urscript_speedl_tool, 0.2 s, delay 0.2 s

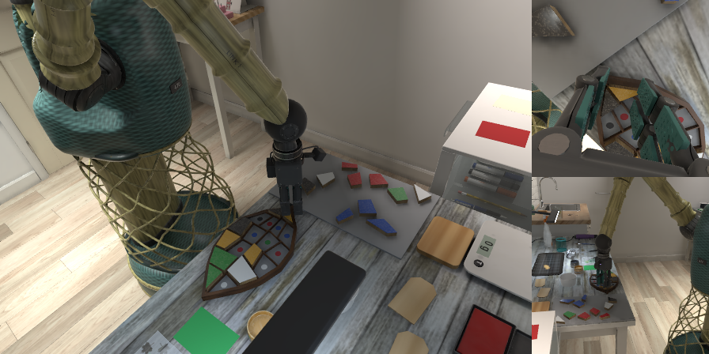R 3 605 600, 0 100 0, -2 0 -100, 38. Camera 668, -6 65 75, 100 10 0

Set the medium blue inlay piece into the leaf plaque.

speedl(in_tool([0.249, 0.013, 0.000, 0.01, -0.01, 0.96]), a=5)
rq_move(169)
